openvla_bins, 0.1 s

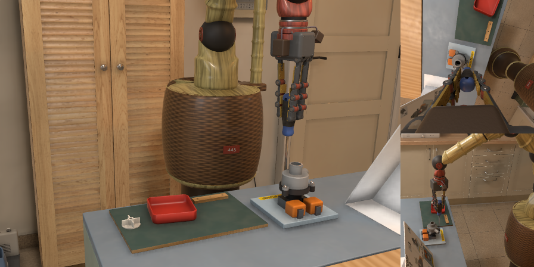R 206 -55 1024, 0 96 27, -61 -21 76, 30. Base. Camera 445, 2 -97 -26

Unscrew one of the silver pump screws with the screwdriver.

129 128 128 129 85 116 41 128 128 128
